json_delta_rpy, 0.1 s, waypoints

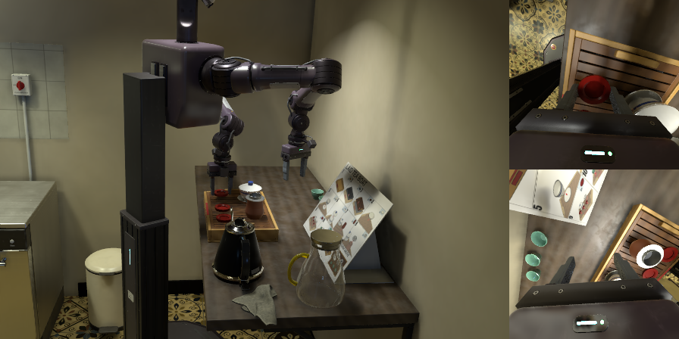R 396 -226 1052, 0 0 -100, -100 2 0, 74. L 240 24 933, 0 0 -100, 93 -36 0, 59. Base. Camera -846 -1487 1640, 61 73 -31, 78 -62 6

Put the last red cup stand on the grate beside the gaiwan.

{"right": {"position": {"x": -0.8, "y": 0.5, "z": -0.4}, "rotation": {"roll": -0.2, "pitch": 0.0, "yaw": 0.5}}, "left": {"position": {"x": 0.0, "y": 0.0, "z": -20.0}, "rotation": {"roll": -0.3, "pitch": 0.3, "yaw": -0.1}, "grip": 0.44}, "base": {"forward": -0.1, "left": 0.3, "turn_left": 0.0}}
